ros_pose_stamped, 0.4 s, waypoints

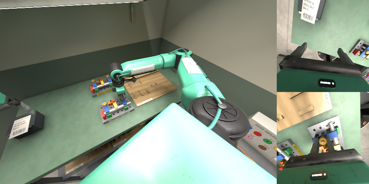R 491 -217 957, 0 0 -100, -93 37 0, 25. L 566 238 1093, 0 0 -100, 0 -100 0, 110. Base. Head -40 48. Camera 116 -50 1451, 51 -43 -75, -64 -77 0
right_pose: {position: {x: 0.4910, y: -0.2165, z: 0.9566}, orientation: {x: 0.559, y: -0.829, z: 0.001, w: 0.002}}
right_gripper: {position: 0.0251}
left_pose: {position: {x: 0.5664, y: 0.2380, z: 1.0931}, orientation: {x: 1.000, y: 0.000, z: -0.001, w: 0.000}}
left_gripper: {position: 0.1100}
base: {forward: 0.0000, left: 0.0000, turn_left: 0.000}
head: {pan: -0.695, tilt: 0.843}

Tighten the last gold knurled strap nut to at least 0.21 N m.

right_pose: {position: {x: 0.4908, y: -0.2166, z: 0.9569}, orientation: {x: 0.130, y: -0.992, z: 0.003, w: 0.001}}
right_gripper: {position: 0.0001}
base: {forward: 0.0000, left: 0.0001, turn_left: 0.000}
